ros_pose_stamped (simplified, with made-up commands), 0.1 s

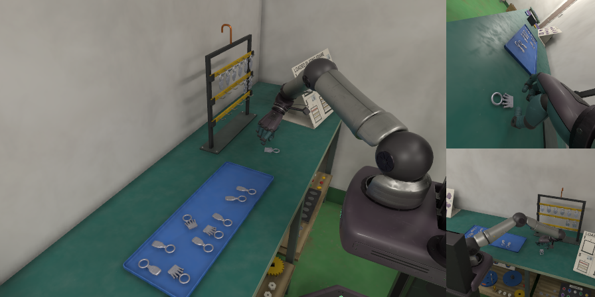R 513 -345 812, 22 12 -97, 7 99 14, 23, tips 16 21 106, 17 73 107, 6 44 74, -10 40 66, -21 40 59. Base. Camera 148 719 1496, 40 -74 -54, -89 -46 -1
pose: {position: {x: 0.5126, y: -0.3453, z: 0.8125}, orientation: {x: 0.043, y: 0.991, z: 0.066, w: 0.106}}
gripper: {position: 0.0229}
thumb: {thumb_x: 0.0164, thumb_y: 0.0205, thumb_z: 0.1063}
index: {index_x: 0.0166, index_y: 0.0731, index_z: 0.1075}
middle: {middle_x: 0.0061, middle_y: 0.0437, middle_z: 0.0739}
ring: {ring_x: -0.0099, ring_y: 0.0405, ring_z: 0.0657}
little: {little_x: -0.0211, little_y: 0.0396, little_z: 0.0591}
base: {forward: 0.0000, left: 0.0000, turn_left: 0.000}

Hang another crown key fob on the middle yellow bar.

pose: {position: {x: 0.5093, y: -0.3455, z: 0.8086}, orientation: {x: -0.094, y: 0.986, z: 0.031, w: 0.136}}
gripper: {position: 0.0227}
thumb: {thumb_x: 0.0163, thumb_y: 0.0205, thumb_z: 0.1063}
middle: {middle_x: 0.0061, middle_y: 0.0437, middle_z: 0.0740}
ring: {ring_x: -0.0099, ring_y: 0.0406, ring_z: 0.0657}
little: {little_x: -0.0209, little_y: 0.0395, little_z: 0.0592}
base: {forward: -0.0002, left: 0.0002, turn_left: 0.000}
